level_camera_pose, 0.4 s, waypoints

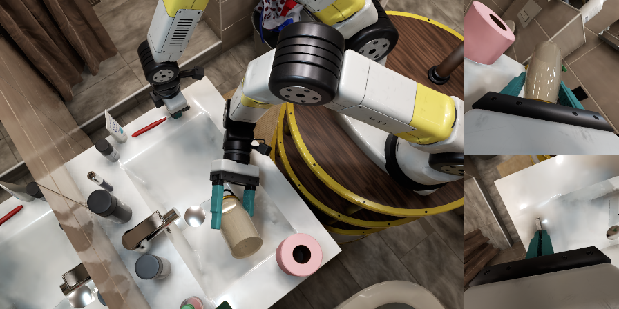R -153 962 428, 0 100 0, 51 0 -86, 5. L 0 874 109, -8 11 -99, -79 -61 0, 74. Camera 974, 0 95 30, 100 0 0
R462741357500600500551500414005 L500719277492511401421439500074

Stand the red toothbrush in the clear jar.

R462740357500600500551500414003 L500719278492511401421439500071
